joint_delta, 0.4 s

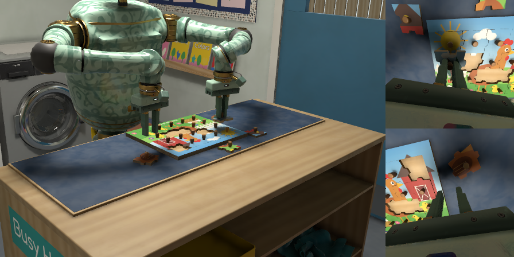R joints 99 43 -94 105 -124 104 27, 494 -192 84, -1 0 -100, 4 -100 -1, 28. L joints 96 28 -90 95 -129 107 17, 516 112 83, 0 1 -100, -28 -96 -1, 12. Torso joints 266. Base. Camera 1514 -1017 560, -67 66 -34, 70 72 3

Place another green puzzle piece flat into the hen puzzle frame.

R489519488408507466406500 L468424500499472492600489 B500500500
